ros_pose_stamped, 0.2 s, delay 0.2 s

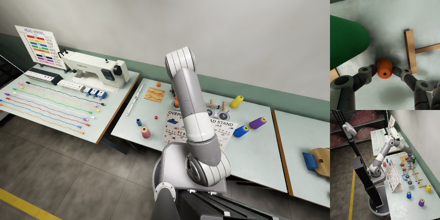R 649 105 755, -1 -4 -100, -46 -89 4, 33, tips 0 -30 175, 30 123 158, 0 26 177, -30 124 158. Base. Camera 8 163 1567, 51 4 -86, 9 -100 0
pose: {position: {x: 0.6491, y: 0.1053, z: 0.7545}, orientation: {x: 0.971, y: -0.237, z: -0.001, w: 0.018}}
gripper: {position: 0.0327}
thumb: {thumb_x: 0.0000, thumb_y: -0.0299, thumb_z: 0.1754}
index: {index_x: 0.0303, index_y: 0.1231, index_z: 0.1580}
middle: {middle_x: 0.0000, middle_y: 0.0260, middle_z: 0.1772}
ring: {ring_x: -0.0303, ring_y: 0.1236, ring_z: 0.1576}
base: {forward: 0.0000, left: 0.0000, turn_left: 0.000}

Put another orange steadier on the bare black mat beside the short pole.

pose: {position: {x: 0.6427, y: 0.0942, z: 0.7948}, orientation: {x: 0.975, y: -0.220, z: -0.005, w: 0.020}}
gripper: {position: 0.0145}
thumb: {thumb_x: 0.0000, thumb_y: -0.0137, thumb_z: 0.1710}
index: {index_x: 0.0303, index_y: 0.1096, index_z: 0.1687}
middle: {middle_x: 0.0000, middle_y: 0.0031, middle_z: 0.1700}
ring: {ring_x: -0.0303, ring_y: 0.1106, ring_z: 0.1675}
base: {forward: 0.0001, left: 0.0000, turn_left: 0.000}
